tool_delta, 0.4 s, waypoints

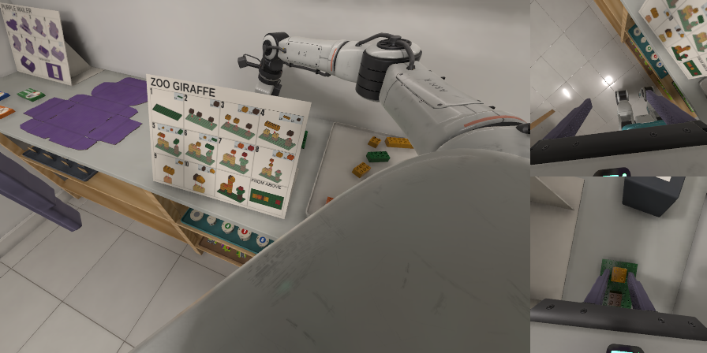R -28 453 615, -23 97 6, 26 0 97, 42. L -277 205 61, 0 100 0, 80 0 60, 128. Base. Head -37 52. Camera 500, 0 78 62, 100 0 0

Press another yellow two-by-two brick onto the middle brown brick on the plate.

R464504461499498506500 L500500500 B500500500 E500500
